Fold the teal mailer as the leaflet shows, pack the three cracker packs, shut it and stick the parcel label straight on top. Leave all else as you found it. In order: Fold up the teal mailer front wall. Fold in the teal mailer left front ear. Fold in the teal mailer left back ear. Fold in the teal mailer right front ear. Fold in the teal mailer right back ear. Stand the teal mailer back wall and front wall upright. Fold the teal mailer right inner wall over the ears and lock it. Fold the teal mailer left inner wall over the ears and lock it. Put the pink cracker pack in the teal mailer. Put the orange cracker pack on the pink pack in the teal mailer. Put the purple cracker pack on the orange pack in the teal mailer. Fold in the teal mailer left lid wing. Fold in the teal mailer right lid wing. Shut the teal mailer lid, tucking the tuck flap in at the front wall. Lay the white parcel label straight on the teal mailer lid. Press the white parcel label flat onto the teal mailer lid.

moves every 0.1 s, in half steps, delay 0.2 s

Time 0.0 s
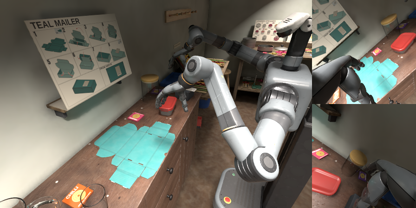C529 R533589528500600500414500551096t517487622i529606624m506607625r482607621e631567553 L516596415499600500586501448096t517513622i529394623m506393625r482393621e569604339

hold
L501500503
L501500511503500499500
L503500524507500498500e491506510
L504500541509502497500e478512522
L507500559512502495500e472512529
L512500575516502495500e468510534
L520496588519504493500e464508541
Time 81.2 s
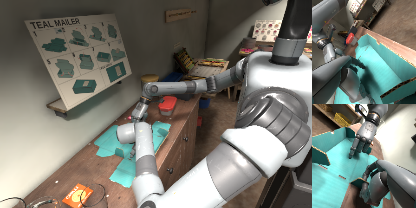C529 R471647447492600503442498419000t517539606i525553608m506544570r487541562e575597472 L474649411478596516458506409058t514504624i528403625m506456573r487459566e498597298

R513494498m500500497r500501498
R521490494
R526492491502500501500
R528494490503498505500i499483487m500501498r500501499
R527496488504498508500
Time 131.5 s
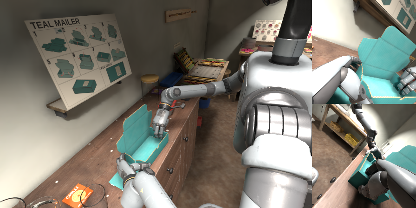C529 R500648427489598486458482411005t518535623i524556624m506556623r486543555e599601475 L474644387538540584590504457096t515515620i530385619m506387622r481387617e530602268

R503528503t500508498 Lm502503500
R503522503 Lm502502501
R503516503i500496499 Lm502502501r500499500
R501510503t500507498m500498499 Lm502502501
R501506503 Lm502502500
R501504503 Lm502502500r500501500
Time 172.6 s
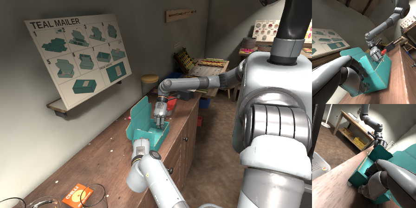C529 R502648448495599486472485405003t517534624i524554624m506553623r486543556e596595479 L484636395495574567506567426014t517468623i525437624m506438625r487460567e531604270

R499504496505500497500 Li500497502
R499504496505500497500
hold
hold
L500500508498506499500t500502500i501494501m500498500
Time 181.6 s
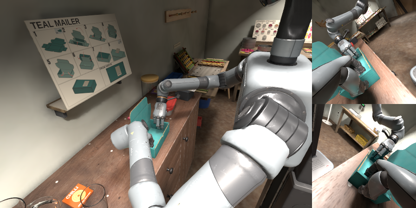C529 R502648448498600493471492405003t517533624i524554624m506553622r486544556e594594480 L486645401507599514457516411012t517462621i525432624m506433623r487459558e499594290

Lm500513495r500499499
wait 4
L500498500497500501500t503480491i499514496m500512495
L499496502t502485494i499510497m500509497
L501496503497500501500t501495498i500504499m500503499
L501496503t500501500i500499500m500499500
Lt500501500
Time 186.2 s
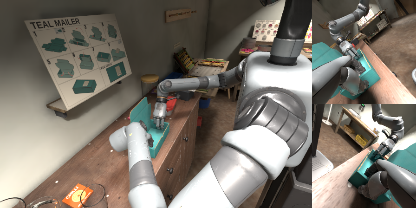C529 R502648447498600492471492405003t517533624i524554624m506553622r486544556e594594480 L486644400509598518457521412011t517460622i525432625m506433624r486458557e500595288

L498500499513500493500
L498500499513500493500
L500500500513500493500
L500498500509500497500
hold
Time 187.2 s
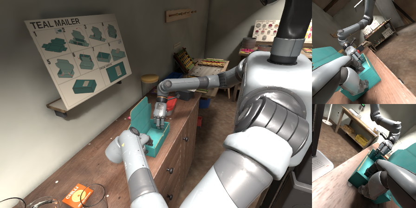C529 R502648448498600493471492405003t517533624i524553624m506552622r486543556e594594480 L486643400516593533459537417008t517459621i525434625m506435625r486458557e504597286

hold
hold
hold
hold
Rt504528489
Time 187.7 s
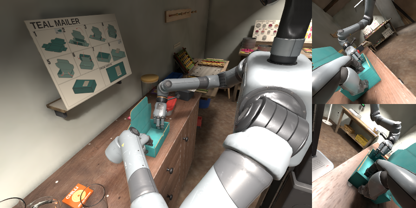C529 R502648448498600493471492405003t517533624i524553624m506552622r486543556e594594480 L486644400516593533459537417007t517459621i525435625m506436624r486458557e504597286

hold
hold
L499500497503500497500
L499500496506500495500
L497500495508500496500t504480491i499514495
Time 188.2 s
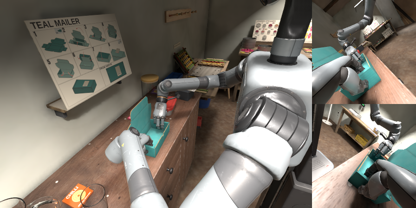C529 R502648448498600493471492405003t517533624i524553623m506552622r486543556e594594480 L486644400516593533459537417007t517459621i525435625m506436624r486458557e504597286

L497500495508500496500
L498500493508500496500
R499502502 L498500493508500496500
L496500492508500496500
L496500492508500496500
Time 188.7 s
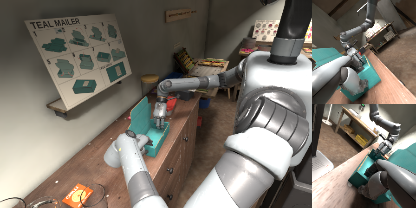C529 R502648448498600492471492405003t517533624i524553623m506552622r486543556e594594480 L486643400520590539460544419006t517458621i525435625m506436624r486458557e506599286

hold
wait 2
Lt503483492m500514493
Ri499481490
hold
hold
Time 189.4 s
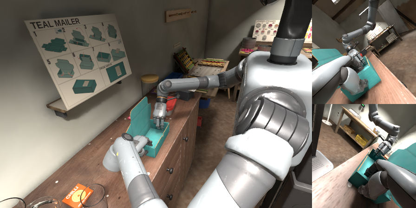C529 R502648447498600492471492405003t517533624i524554624m506552622r486543556e594594479 L485644399521588543461548421005t517457620i525434625m506436624r486458557e507600285

L497498495
L497496495
L496496492
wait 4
L499498497495500503500
L500500500487500507500
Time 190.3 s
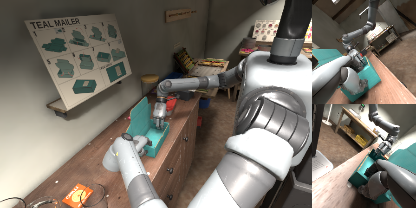C529 R502648447498600492471492405003t517533624i524554623m506553622r486543556e594594479 L485643399521588543461548421005t517457620i525434624m506436624r486458557e507600285

L501500503484500510500
L501500504482500509500
R502502507 L500500506482500509500
L502502507482500509500t504482492i499515495m500515493
L502504507482500509500
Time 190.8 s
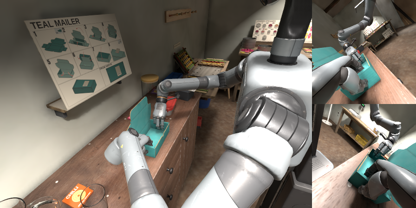C529 R502648447498600492471492405003t517533624i524553623m506552622r486543556e594594479 L486644399516593532459536416004t517457620i525436624m506437623r486458557e504597286

L502502507483500507500
L502504507490500505500t504479491m500513494
L503506505
L501508503
R500502500500500500500 L501510503
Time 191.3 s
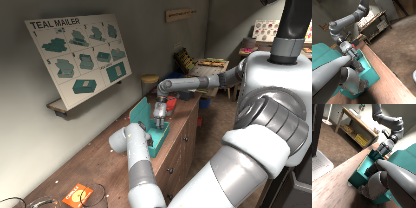C529 R502648448498600493471492405003t517533624i524553623m506552622r486543556e594594480 L486645401509598518457521412004t517459621i525438624m506439623r486458557e500594289

hold
hold
L502514501t503481491i499511496m500510495
L502516501t502487495i500507498m500507497
L502518501t502491497i500505499m500505498
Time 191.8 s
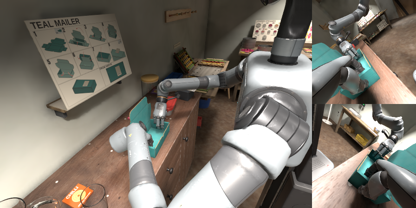C529 R502648448498600493471493405003t517533624i524553623m506552622r486543556e594594480 L486645401509598519457521412004t517459622i525438624m506439623r486458557e500594289

L501522503t502494498i500504499m500504498
L501524503t501497499i500503499m500503499
L502522501t501498499i500502499m500502499
L502522501t500496499i500501500m500501501
L503524499t500496499m500500501
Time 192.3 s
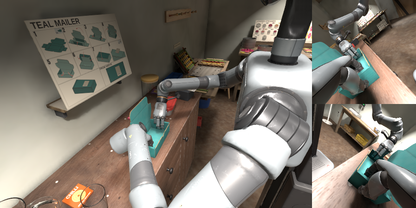C529 R502648448498600493471493405003t517533624i524553623m506552622r486543556e594594480 L486646401508598519457521412005t518460622i525438624m506439623r486457556e500595290

L503526499t500496499
L503526499t500497499
L501526498i500500499
Li500499500
L501526496
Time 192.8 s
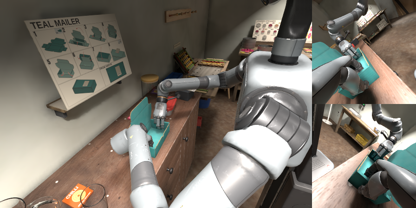C529 R502648448498600493471493405003t517533624i524553623m506552622r486543556e594594480 L486647402507598520456521413007t518461622i525438624m506439624r486457556e501595289

Rt503529488 Lr500500501
Li500501500
Lt500497500
Rt502523492i499486493m500490494 Lt500495499i500502500r500501502
R496502501t501508498i500495498m500496498 L503520499t501488496i500505499m500504498
Rt500499500i500501500m500501500 L503514499494500494500
Rt500499500 L503508499t500497499i500501500m500501500r500499500
R497500501t500501500 L503504499t500501500i500499500m500499500
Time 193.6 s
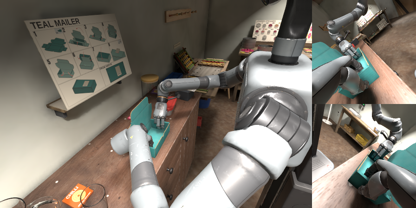C529 R502648448498600493471493405004t517532624i524553623m506552622r486543556e594594480 L486647402506598521456521413007t517461623i525438624m506438624r486457556e501595289

Rt500501500i500501500m500501500 L502498501495500496500t500502500i500498500m500499500
R500498500t500499499i500503500m500503500 L502492501t501500500i500500499m500501500e491490501
Rt500494499i501511500m500512501r500498504 L501486503496500499500t500501500i500500499m500499500
R500496500t500499499i500505501m500505502r500499505 L499482502496500501500t500502500i500498500m500497500
R500486500503500499500t500496500i501508501m500509502r500498505 L499474504491500503500t500513500i501491501m500491500r500501503
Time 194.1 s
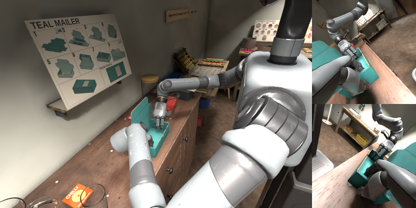C529 R502648448498600493471493405008t517530625i524555623m506554622r486543556e595594480 L486646401508598517457519412009t517463623i525437624m506438624r486457556e500594290

R500474500504502499500t500499500r500499505 L496462505487498507500t500508501i500496501m500497501r500502504
R498464499504502499500t500495500i501508500m500509500r500499505 L494454505485498508500t500511501i501492501m500493501r500501505
R500458500505502497500t499500500i500503500m500503500r500499504 L497452501485496508500t500505500i500497500m500497500r500501505
R502456501505504497500t500495500i501507500m500507500r500499503 L501456496487494507500t500509500i501491500m500492500r500501505
R506460502504506499500t500498500i500502500m500502500 L503464490492492504500t500503500i500498500m500499500r500501504
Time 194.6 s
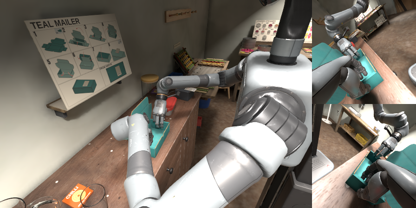C529 R502643448498600495470495405025t517525624i525567624m506567624r487541564e595592481 L485638402504600508457509410025t517473623i526430625m506432625r487458560e495590292

R511466504502510501500t500493500i501507500m500507500r500500501 L506472487500490500500t500507500i501494500m500495500r500501503
R516474503498512499500t500498500i500502500m500502500 L509480484503486499500t500503500i500498500m500498500
R519478506497512501500t500494500i501506500m500507500e531484510 L512482481505486497500t500508500i501493500m500493500
R519480506495512503500t500498500i500502500m500502500e533482508 L510482480505486497500t500503500i500499500m500498500
R519482506495512503500t500493500i501506500m500506500 L510484482504488499500t500507500i501494500m500493500
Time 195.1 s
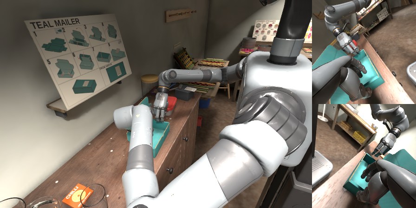C529 R504633449499600498463498407038t517519624i526574624m506574624r487540567e598588483 L486629399501600503465503406042t517481623i526422625m506424625r487460566e494586289

R518484508495512503500t500498500i500502500m500501500 L509484484504488499500t500503500i500499500m500498500
R520484509496512501500t500494500i501506500m500506500 L509486486503490499500t500506500i500496500m500494500
R519484506496512501500t500498500i500502500m500502500 L507490490503492499500
R515486505497510501500t500494500i501505500m500506500 L504494493
R511490504497508501500
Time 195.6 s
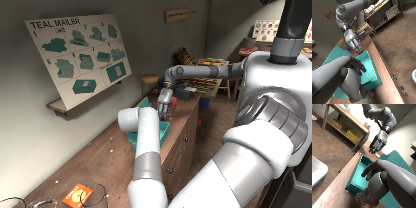C529 R509628451496600494453493412049t517514624i527580624m506579624r487540567e608584485 L489624394502600507476508403054t517488623i527417625m506418625r487460566e498584280

R506494502
hold
hold
hold
Ri500501500
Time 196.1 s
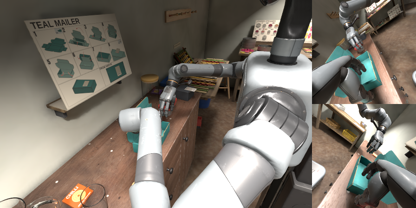C529 R512625451495600492448491415060t516509624i527584624m506585624r487540567e612582485 L489623393502600508478508403059t517491623i527416625m506415625r487460566e499583279

Rt500498500i500504501m500501501r500500501
Rt500491500i501508501m500507501r500499513
Rt500484500i501515500m500514501r500511539
Rt501482498i501514499m500518500r497547552
Rt501487498i501510499m500515499r495564539
Ri501507498r496548517
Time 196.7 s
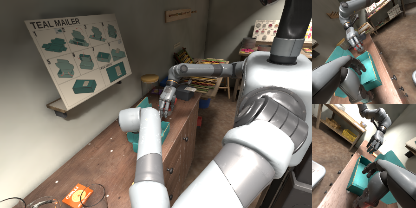C529 R512625451495600492448491415083t516496624i528597625m506595626r487542594e612582485 L489623393502600508478508403059t517491623i527416625m506415625r487460566e499583279

Rr498523500
Rr499511498
hold
Lt500503500i500496500m500499500r500500501
Rr500502500 Lt500509501i501489501m500493501r500501513
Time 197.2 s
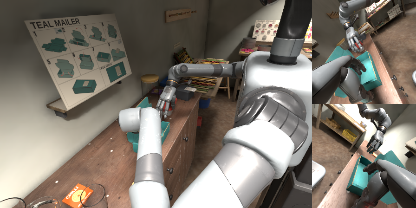C529 R512625451495600492448491415096t517487622i529602625m506607624r482604621e612582485 L489623393502600508478508403059t517491623i527416625m506415625r487460566e499583279

Lt500516500i501486501m500485501r500489538
Lt500518498i502483498m500481500r497454553
Lt500513498m500485499r495436540
Lr495445516
Lr498475501
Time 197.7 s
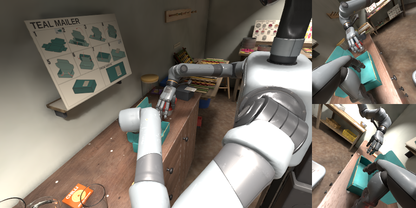C529 R512625451495600492448491415096t517487622i529602625m506607624r482607621e612582485 L489623393502600508478508403094t517508623i529398625m506398625r486437616e499583279

Lr499490498
hold
hold
hold
hold
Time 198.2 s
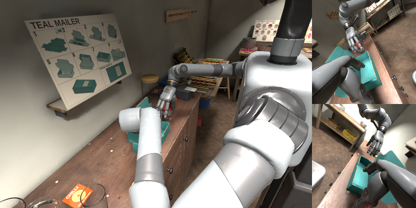C529 R512625451495600492448491415096t517487622i529602625m506607624r482607621e612582485 L489623393502600508478508403096t517513622i529397624m506393625r482394621e499583279

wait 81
R503498524501502503500t500502500i500502499m500498500r500498500 L485496481500494500500
R505498550503502505500t500501500i500503499m500499500 L468490461499488502500
R507496569505500506500r500499500 L457484444499484504500
R508496582506500506500t500500501i500503499m500499500r500499500 L450482434497482503500
R498496585508500507500 L444482432497480503500
R484500583510500509500 L443484436496476505500t500499500i500498499m500501500r500501500
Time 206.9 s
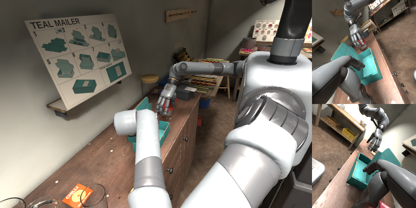C529 R512625461492600494447491415096t517488622i529602625m506606624r482605621e615580485 L483621386500600508485508401096t517513622i529397624m506393625r482393621e502579273

R464504573510498509500 L442488444496472505500t501500500i500497499m500501500r500500499
R449506562511498512500 L444490453495470503500t500499500i500498499r500501500
R432510550513498512500 L442494463495468503500t500501500i500497499r500499500
R420514540513498512500 L442498471496466505500t500499501i500499500r500501500
R414520527511500512500 L445498474496466505500t500500501i500498499r500501500
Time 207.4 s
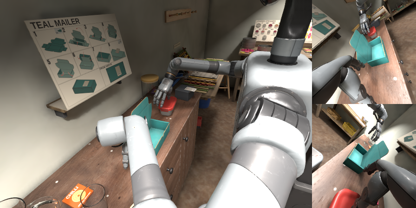C529 R505625482483599502449493414096t517489622i529602625m506605624r482604621e609581486 L468618370495600504509505401096t517512622i529396624m506394625r482394621e508568263

R414524513510500509500 L445498474494466505500
R415530498510500509500 L445498474494464505500
R414534486510500507500 L445498474496464505500t500499500m500501500
R417536478509500505500 L445498474497466503500
R420534475507502504500 L445498474497466503500m500501500
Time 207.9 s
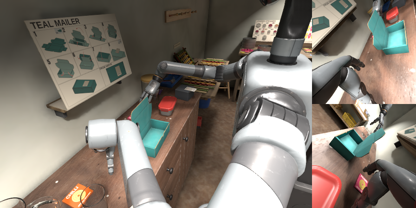C529 R483631488474596511450496413096t517489622i529602625m506605624r482604621e589586483 L452617363492600498541501409096t517512622i529395624m506394625r482395621e509567262

R432530476506502506500 L445498476496464505500
R447524481 L446500479496464505500
R471512491 L444504484494466505500
L442508490495466503500
L440512496497466503500i500501501
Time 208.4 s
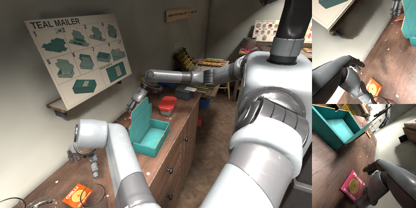C529 R463640483471594516450499413096t517489622i529602625m506605624r482604621e572589476 L437617356491599492569500427096t517511622i529395624m506395625r482395621e506571265

L439516500497466503500
L441520502497466503500
R499500497 L442526503497468503500
L451534503497474503500
R500500500 L460540502499482504500
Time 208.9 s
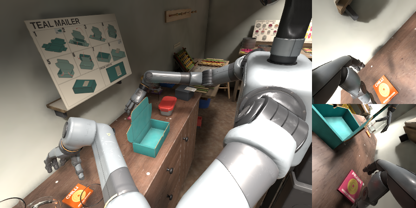C529 R462640483470594516450499413096t517489622i529602625m506605624r482604621e571589476 L420621355493599486588500453096t517511622i529396624m506395625r482395621e499579277

L470548501499490502500
L479556502500494500500
L484550503
L489540503499500502500
L496522501
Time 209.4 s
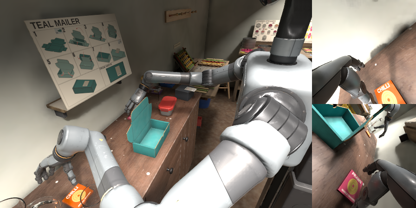C529 R462640483470594516450499413096t517489622i529602625m506605624r482604621e571589476 L410633356495599484595500468096t517511622i529396624m506395625r482395621e495585287

hold
hold
hold
R496514499502500501500 L499516504
R493528496502498501500 L499532510500502500500
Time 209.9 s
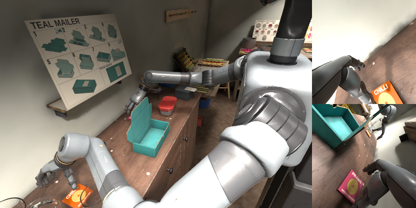C529 R462640483470594516450499413096t517489622i529602625m506605624r482604621e571589476 L408638356494598484595500468096t517511622i529396624m506395625r482395621e496588289

R495534496 L500538513
R498532499 L500534513
R502532501 L502526507e498504508
R502528501t500502500i500498500m500497500r500498500 L502518501
R500516500t499507501i499493500m500491500r501492500 L500514500
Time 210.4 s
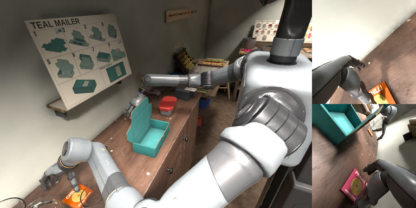C529 R461647482470594517451500413096t517489622i529602625m506605624r482604621e569591474 L408645358494598484595500467096t517511622i529396624m506395625r482395621e496591292

Rt499512501i499490500m500488500r501489500 L499514502
R500500500t500514501m500488500r501489500 L498508514503502499500
Ri499492499m500495500r501490500 L500502527
Rt500499500i500502500m500495500r500496500 L499498535504504499500
Rt500503500i500498500m500499500r500497500 L499500535504504499500
